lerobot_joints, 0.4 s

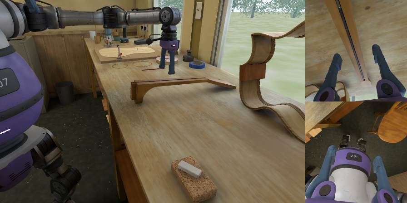R joints 125 9 -81 98 -53 97 -85, 307 24 1240, 0 0 -100, 0 -100 0, 100. L joints 86 53 -82 68 87 -95 -121, 574 450 1004, -2 -2 -100, -71 71 0, 83. Torso joints 266. Camera 833 -307 1249, -35 82 -46, 92 40 1
{"right_j1.pos": 125.2, "right_j2.pos": 8.9, "right_j3.pos": -81.1, "right_j4.pos": 98.2, "right_j5.pos": -53.1, "right_j6.pos": 97.5, "right_j7.pos": -85.4, "right_grip.pos": 100, "left_j1.pos": 86.3, "left_j2.pos": 53.3, "left_j3.pos": -81.8, "left_j4.pos": 67.6, "left_j5.pos": 87.5, "left_j6.pos": -94.8, "left_j7.pos": -120.8, "left_grip.pos": 83, "t1.pos": 266.4}

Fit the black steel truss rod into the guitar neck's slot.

{"right_j1.pos": 125.3, "right_j2.pos": 8.9, "right_j3.pos": -81.1, "right_j4.pos": 98.2, "right_j5.pos": -53.1, "right_j6.pos": 97.5, "right_j7.pos": -85.4, "right_grip.pos": 100, "left_j1.pos": 88.0, "left_j2.pos": 61.7, "left_j3.pos": -78.9, "left_j4.pos": 85.2, "left_j5.pos": 90.1, "left_j6.pos": -99.8, "left_j7.pos": -111.4, "left_grip.pos": 100, "t1.pos": 266.4}
